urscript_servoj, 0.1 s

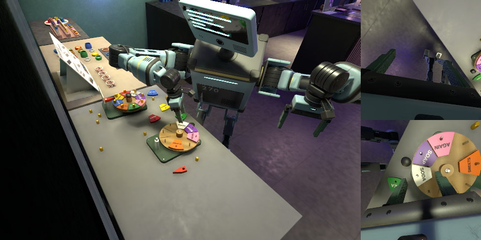R joints 140 52 -99 135 -73 70 -19, 360 -139 106, -5 29 -96, 99 16 0, 64. L joints 151 59 -88 104 -69 111 -131, 457 328 266, 0 0 -100, 0 -100 0, 110. Torso joints 324. Base. Camera 1098 78 740, -72 -22 -65, -33 94 5
servoj([2.4516, 0.9121, -1.7345, 2.3580, -1.2824, 1.2184, -0.3304]) # right
rq_move(106) # right
servoj([2.6365, 1.0315, -1.5411, 1.8066, -1.1971, 1.9449, -2.2900]) # left
rq_move(0) # left
set_torso([0.324])
set_base([0.000, 0.000, 0.0000])

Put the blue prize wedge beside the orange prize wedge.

servoj([2.4515, 0.9053, -1.7348, 2.3552, -1.2827, 1.2186, -0.3265]) # right
servoj([2.6349, 1.0349, -1.5418, 1.8051, -1.1990, 1.9443, -2.2953]) # left
set_base([0.000, 0.008, -0.0279])
